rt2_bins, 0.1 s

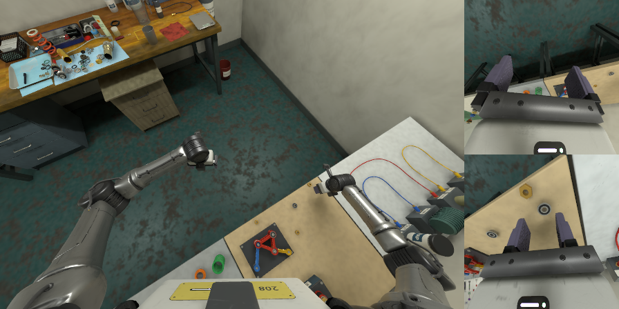R 347 -492 66, 0 0 -100, 22 -98 0, 47. L 432 121 266, 0 0 -100, 0 -100 0, 94. Base. Camera 216 -1 927, 37 0 -93, -1 -100 0

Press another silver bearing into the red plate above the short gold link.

0 129 127 126 128 128 129 128 128 128 128 128 128 128 0 128 128 128
